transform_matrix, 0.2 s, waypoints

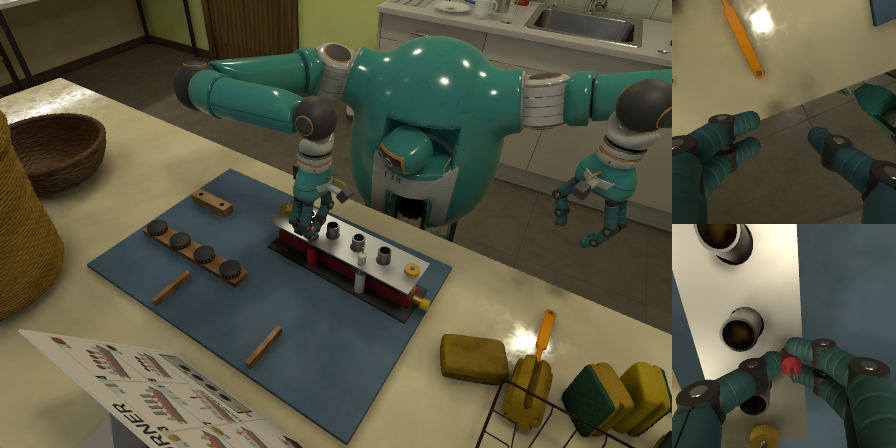R 400 -152 114, 7 0 -100, 95 -32 6, 2, tips 0 -9 143, 12 10 145, -12 11 145. L 316 313 189, -1 0 -100, -64 -77 1, 37, tips 0 28 146, 12 -27 147, -12 -26 146. Base. Camera 970 66 683, -71 -21 -67, -31 95 2
right matrix: 0.320 0.945 0.065 0.400 0.947 -0.320 -0.002 -0.152 0.019 0.063 -0.998 0.114; gripper: 0.002; thumb: 0.000 -0.009 0.143; index: 0.012 0.010 0.145; middle: -0.012 0.011 0.145
left matrix: 0.770 -0.638 -0.015 0.316 -0.639 -0.770 -0.005 0.313 -0.009 0.013 -1.000 0.189; gripper: 0.037; thumb: 0.000 0.028 0.146; index: 0.012 -0.027 0.147; middle: -0.012 -0.026 0.146
base: 0.000 0.000 0.000

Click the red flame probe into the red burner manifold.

right matrix: 0.319 0.946 0.052 0.400 0.948 -0.319 -0.004 -0.154 0.013 0.050 -0.999 0.097; gripper: 0.000; thumb: 0.000 0.009 0.135; index: 0.012 -0.005 0.139; middle: -0.012 -0.005 0.139
left matrix: 0.770 -0.638 -0.014 0.318 -0.639 -0.770 -0.004 0.313 -0.008 0.012 -1.000 0.190; index: 0.012 -0.027 0.146
